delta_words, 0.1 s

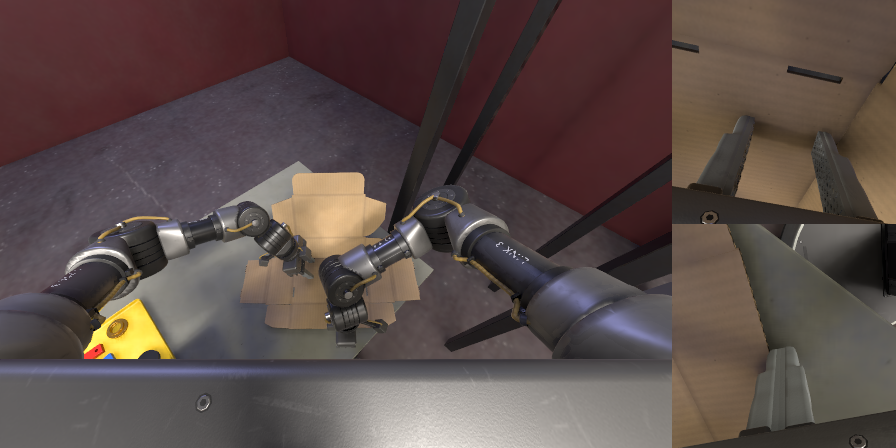R 23 745 146, 0 100 -1, 2 -1 -100, 0. L -84 748 336, 38 92 0, 0 0 100, 45. Base. Head 0 56. Camera 765, 0 83 56, 100 0 0

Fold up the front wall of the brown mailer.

R up 12 away 9 tipaway 0 L left 1 down 14 near 1 tipleft 1 open 1 B500500500
